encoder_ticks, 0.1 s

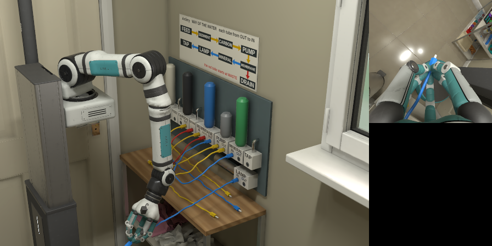R joints 66 73 105 -75 37 -75, 77 -402 865, -59 -13 -80, 4 98 -19, 9, tips 0 -12 145, 11 -3 145, 6 10 145, -9 10 146, -13 -4 146. Torso joints 935. Base. Camera -578 -1834 1956, 48 79 -38, 85 -52 -1
2800,2877,3242,1189,2472,1191,9,0,-12,145,11,-3,145,6,10,145,-9,10,146,-13,-4,146,935,0,0,2048

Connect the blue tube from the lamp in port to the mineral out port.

2813,2878,3242,1177,2471,1193,14,0,-15,146,15,-5,146,9,12,146,-9,13,147,-15,-5,147,935,0,0,2048
